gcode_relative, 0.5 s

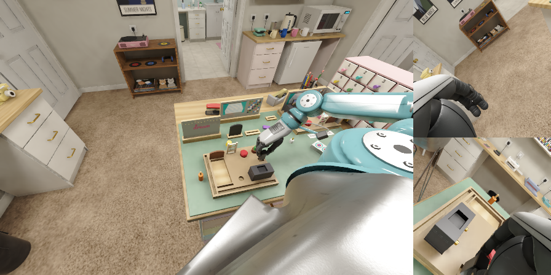R 235 -445 72, 0 0 -100, 50 86 0, 6, tips 15 33 124, 15 62 125, 7 44 63. L 418 299 196, 0 -1 -100, -94 35 -1, 60, tips 15 -9 125, 24 -84 125, 7 -84 125. Base. Head -42 47. Camera 124 -53 531, 50 -46 -73, -67 -74 0

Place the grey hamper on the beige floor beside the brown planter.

T1 G91 G1 X-0.9 Y-0.9 Z-5.2 A0.6 B-0.5 C0.5 S0.0
T2 G91 G1 X0.0 Y0.0 Z0.0 A0.0 B0.0 C0.0 S59.5
